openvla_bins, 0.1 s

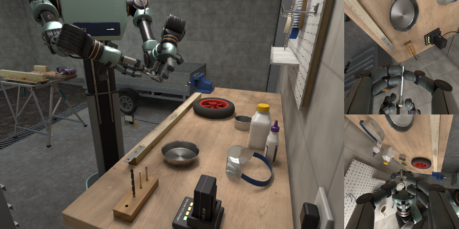R -110 -154 782, 78 27 57, -59 0 81, 20, tips 0 -19 145, 12 18 147, -12 18 147. L -47 -123 831, -24 95 -18, 60 0 -80, 0, tips 0 11 129, 12 -7 130, -12 -7 130. Camera 1390, 0 -92 -38

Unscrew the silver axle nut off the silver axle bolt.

128 128 128 128 128 128 39 128 128 128 128 128 128 128 128 128 128 128 128 128 128 128 1 128 128 128 128 128 128 128 128 128
